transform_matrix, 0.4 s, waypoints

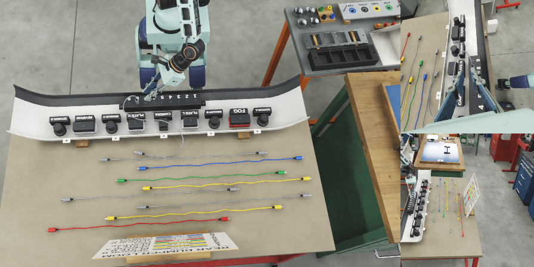R 390 -102 144, 13 -61 -78, -98 -20 0, 22. Base. Camera 1132 -18 1397, -41 8 -91, 8 100 5
matrix: 0.159 -0.979 0.125 0.390 -0.769 -0.202 -0.607 -0.102 0.620 0.000 -0.785 0.144; gripper: 0.022
base: 0.000 0.000 0.000

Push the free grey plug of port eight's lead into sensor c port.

matrix: 0.490 -0.838 0.241 0.492 -0.749 -0.546 -0.375 -0.105 0.446 0.003 -0.895 0.158; gripper: 0.028
